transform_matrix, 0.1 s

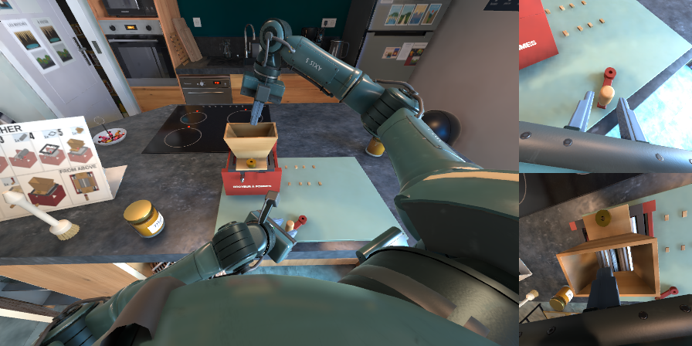R 545 -255 241, 12 23 -97, -44 -86 -26, 0. L 272 -207 68, 21 -71 -68, -96 -28 -1, 35. Base. Head -28 44. Camera 102 -39 493, 63 -34 -70, -47 -88 0
right matrix: 0.892 -0.436 0.115 0.545 -0.451 -0.862 0.229 -0.255 -0.001 -0.257 -0.966 0.241; gripper: 0.000
left matrix: 0.182 -0.961 0.207 0.272 -0.652 -0.276 -0.706 -0.207 0.736 -0.006 -0.677 0.068; gripper: 0.035
base: 0.000 0.000 0.000
head: -0.488 0.769

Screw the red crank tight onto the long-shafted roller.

right matrix: 0.892 -0.436 0.115 0.545 -0.451 -0.862 0.230 -0.255 -0.001 -0.257 -0.966 0.241
left matrix: 0.185 -0.961 0.204 0.276 -0.646 -0.276 -0.712 -0.223 0.740 0.000 -0.672 0.054
